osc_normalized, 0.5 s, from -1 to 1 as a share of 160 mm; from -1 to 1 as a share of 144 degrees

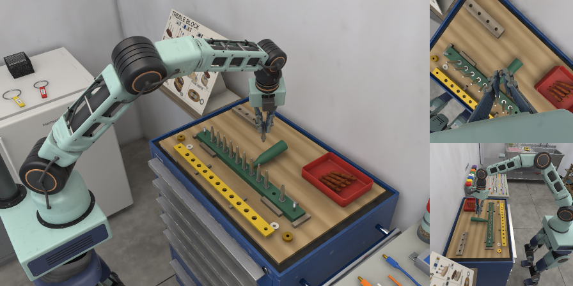R 626 -100 142, 15 22 -96, 83 -56 0, 11. Base. Camera -55 -866 905, 43 65 -63, 81 -58 -6

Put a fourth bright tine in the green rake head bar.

[-0.219, -0.742, -0.015, -0.001, -0.001, 0.045, 1.00, 0.000, 0.000, 0.000]
